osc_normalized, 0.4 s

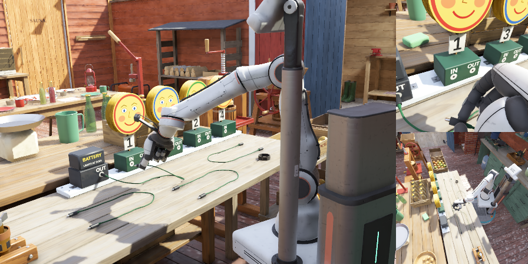R 558 347 88, 22 41 -89, 87 -49 -1, 0, tips 25 51 154, 27 78 156, 9 64 89, -14 61 80, -31 59 72. Base. Camera -825 866 609, 84 -47 -26, -50 -87 -3

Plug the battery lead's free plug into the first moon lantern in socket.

[0.196, -0.115, -0.045, -0.004, -0.007, -0.447, 1.00, 0.000, 0.000, 0.000, 0.000, 0.000, 0.000, 0.000, 0.000, 0.000, 0.000, 0.000, 0.000, 0.000, 0.000, 0.000, 0.000, 0.000, 0.000]
